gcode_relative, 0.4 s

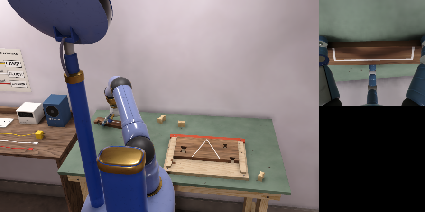R 664 260 16, 29 -6 -96, 65 74 15, 134, tips 0 -104 134, 95 54 129, -9 7 147. Base. Camera -867 -246 1051, 85 15 -50, 16 -99 -3

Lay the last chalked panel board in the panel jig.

G91 G1 X-0.5 Y-0.2 Z8.1 A-0.2 B0.1 C-0.1 S118.8
M100 (thumb) 0.0 1.5 1.4
M100 (index) -2.4 1.2 1.5
